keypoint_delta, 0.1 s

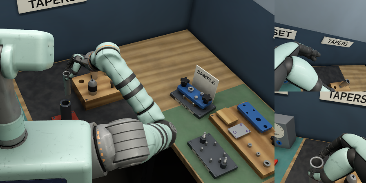R -176 817 947, -59 79 -17, -27 0 96, 10, tips 13 23 104, 13 54 105, 5 38 53. L -416 591 890, 85 40 33, 45 -23 -86, 81, tips 13 10 103, 18 -89 104, 3 -89 105. Camera 1900, 5 68 73, 100 -8 0

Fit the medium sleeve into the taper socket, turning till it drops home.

R496503499504499491505499470t501514496i502487495m500500500 L500500500500500500500500500
